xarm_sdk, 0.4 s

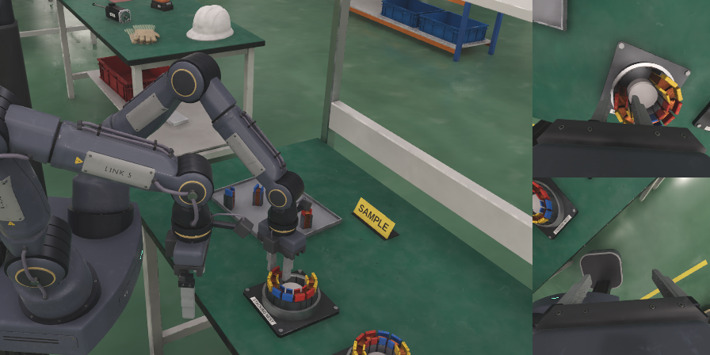R 361 -261 266, 0 0 -100, 0 -100 0, 110. L 513 39 71, -1 0 -100, 76 -65 0, 37. Base. Camera 501 -1064 980, -2 86 -51, 100 5 4
right.set_servo_cartesian([361.1, -261.4, 265.9, -180.0, 0.1, 0.0])
right.set_gripper_position(850)
left.set_servo_cartesian([512.6, 38.6, 71.2, -179.8, 0.4, 49.1])
left.set_gripper_position(285)
base.move(0.0, 0.0, 0.0)

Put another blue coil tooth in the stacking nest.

right.set_servo_cartesian([361.2, -261.5, 265.9, -180.0, 0.2, 0.0])
left.set_servo_cartesian([510.7, 45.1, 111.0, -179.8, 0.4, 49.1])
